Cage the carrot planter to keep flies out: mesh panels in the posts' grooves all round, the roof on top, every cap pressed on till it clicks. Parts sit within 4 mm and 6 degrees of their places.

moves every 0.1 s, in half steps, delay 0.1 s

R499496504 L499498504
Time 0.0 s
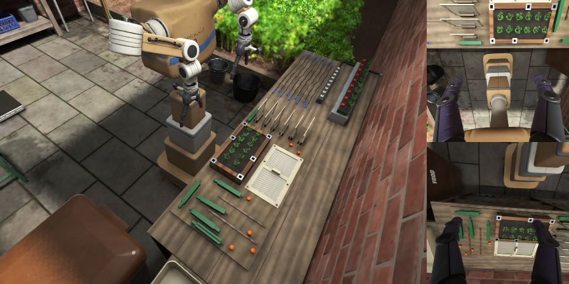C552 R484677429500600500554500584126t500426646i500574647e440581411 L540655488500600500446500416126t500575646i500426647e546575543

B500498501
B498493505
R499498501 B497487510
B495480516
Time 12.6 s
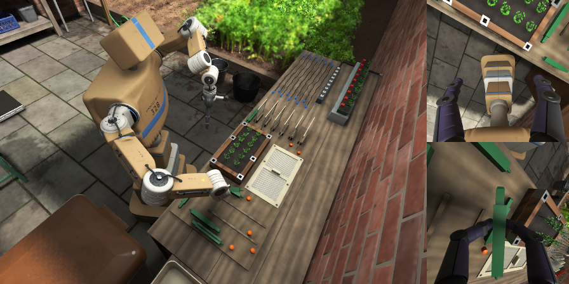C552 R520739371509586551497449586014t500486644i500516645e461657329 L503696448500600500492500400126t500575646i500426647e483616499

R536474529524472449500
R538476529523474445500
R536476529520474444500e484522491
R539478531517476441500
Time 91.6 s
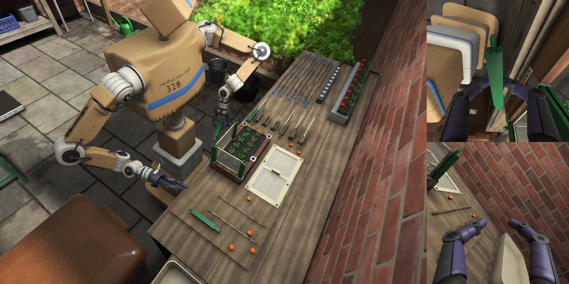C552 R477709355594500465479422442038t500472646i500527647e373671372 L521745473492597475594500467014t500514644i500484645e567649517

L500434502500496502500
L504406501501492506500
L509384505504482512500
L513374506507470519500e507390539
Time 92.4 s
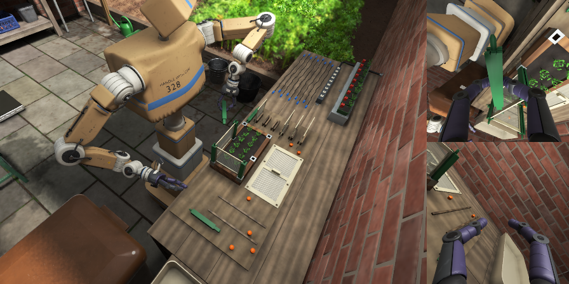C552 R477709355594500465478422442038t500472646i500527647e373671372 L527705474476594476596527510014t500514644i500484645e569618535

L530452510512442541500
L530464510512440543500
L530474512512442543500
L530482512512444543500
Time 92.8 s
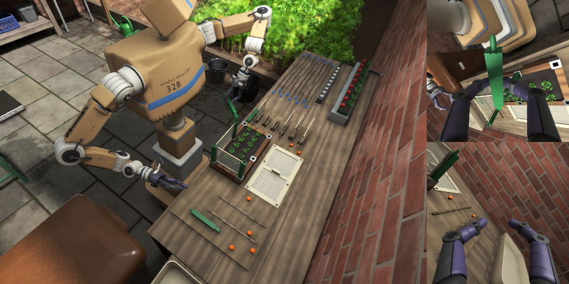C552 R477709355594500465479422442038t500472646i500527647e373671372 L533697476460586470571550550014t500514644i500484645e567620550

L528490512512444543500
L528496512512446541500
L530500514512448543500
L530506514510448545500
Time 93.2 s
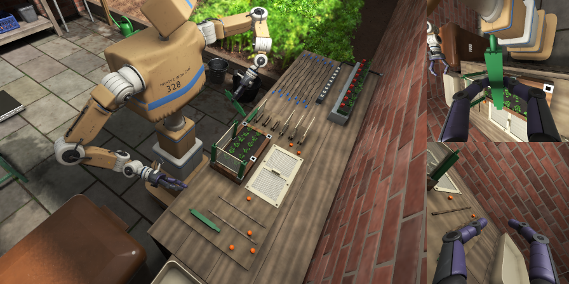C552 R477709355594500465479422442038t500472646i500527647e373671372 L539696478448575458526560575014t500514644i500484645e564627561

L530510512510450545500e486522532
L530514514510450547500
L530518514510452547500
L530526514510454547500
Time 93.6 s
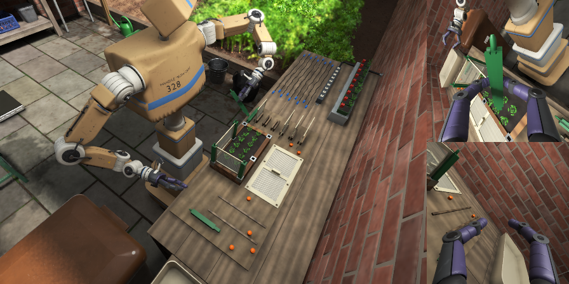C552 R477709355594500465479422442038t500472646i500527647e373671372 L545698480443562445483556581014t500514644i500484645e561630566

L534530515509456549500t500467479i500549461
L534534515509458551500
L536542515509458553500
L538548513507462554500
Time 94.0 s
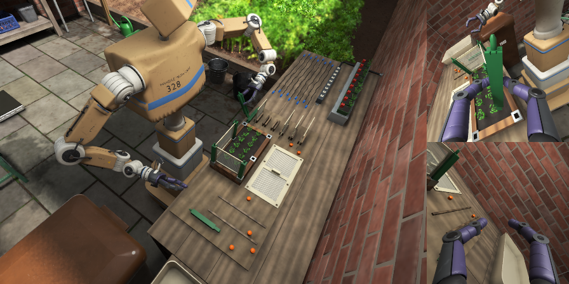C552 R477709355594500465479422442038t500472646i500527647e373671372 L552705483443545431441535572014t500514644i500484645e559638570

L536554513507466552500
L532556514506472546500
L522550511505480534500
L511534505502490518500
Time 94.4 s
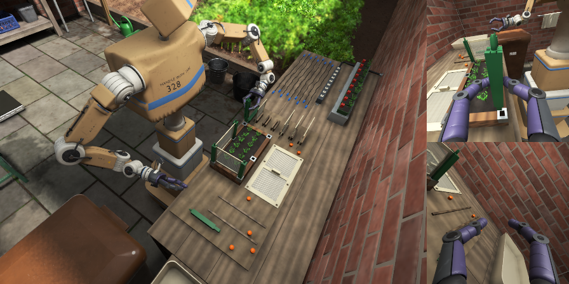C552 R477709355594500465479422442038t500472646i500527647e373671372 L561718486447528420418504556014t500514644i500484645e559652566

L504518501501496508500t500469481i500547464
Lt500474486i500542472
Lt500479490i500536479
Lt500485494i500528486
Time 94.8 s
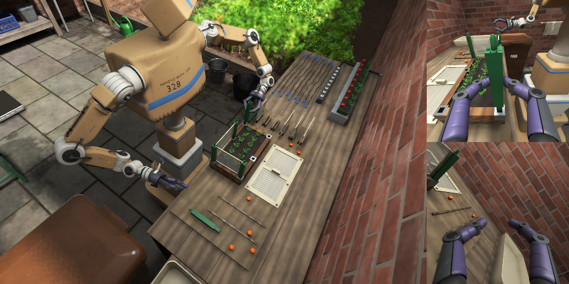C552 R477709355594500465479422442038t500472646i500527647e373671372 L561720486447526419416501555014t500515644i500484645e559655564

Lt500486494i500526487
hold
L498496498
hold
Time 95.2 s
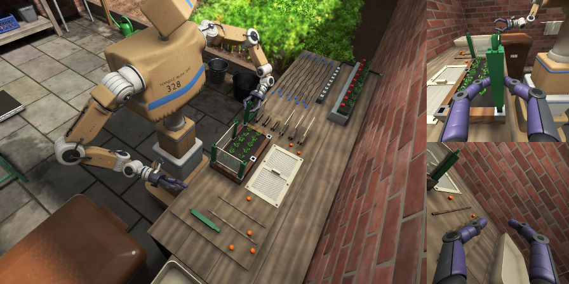C552 R477709355594500465479422442038t500472646i500527647e373671372 L562720486447526419416501555015t500516645i500484645e559655564

L498496498
hold
L498496500
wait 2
L496496503502498498500
L496500503
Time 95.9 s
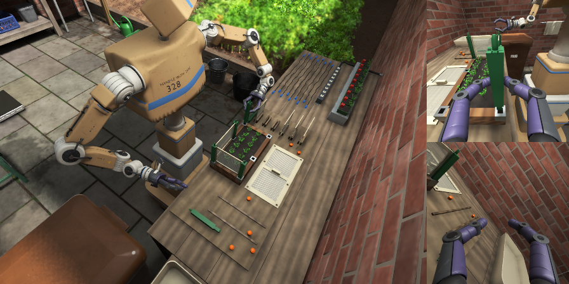C552 R477709355594500465479422442038t500472646i500527647e373671372 L561720485447526419416501555015t500516645i500484645e558654565

L496504503
L496508501
L498508500
L500508500
